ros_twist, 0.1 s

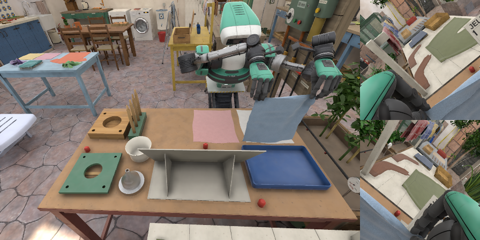R 629 -3 319, 23 1 -97, 97 8 23, 0, tips 14 35 124, 20 48 124, 4 51 124, -13 46 122, -28 49 109. L 630 196 327, 21 -6 -98, -97 14 -22, 0, tips 12 -45 124, 23 -52 126, 3 -51 127, -13 -47 122, -27 -49 109. Base. Camera 1224 -306 696, -77 -4 -63, -2 100 -3

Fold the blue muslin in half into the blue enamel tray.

right_twist: {linear: {x: 0.048, y: 0.046, z: -0.039}, angular: {x: -0.06, y: -0.04, z: -0.04}}
right_gripper: {position: 0.000}
right_thumb: {thumb_x: 0.000, thumb_y: 0.000, thumb_z: 0.000}
right_index: {index_x: 0.000, index_y: 0.000, index_z: 0.000}
right_middle: {middle_x: 0.000, middle_y: 0.000, middle_z: 0.000}
right_ring: {ring_x: 0.000, ring_y: 0.000, ring_z: 0.000}
right_little: {little_x: 0.000, little_y: 0.000, little_z: 0.000}
left_twist: {linear: {x: 0.052, y: 0.047, z: -0.027}, angular: {x: -0.03, y: -0.06, z: 0.04}}
left_gripper: {position: 0.001}
left_thumb: {thumb_x: 0.000, thumb_y: 0.000, thumb_z: 0.000}
left_index: {index_x: 0.000, index_y: 0.000, index_z: 0.000}
left_middle: {middle_x: 0.000, middle_y: 0.000, middle_z: 0.000}
left_ring: {ring_x: 0.000, ring_y: 0.000, ring_z: 0.000}
left_little: {little_x: 0.000, little_y: 0.000, little_z: 0.000}
cmd_vel: {linear: {x: 0.000, y: 0.000}, angular: {z: 0.00}}
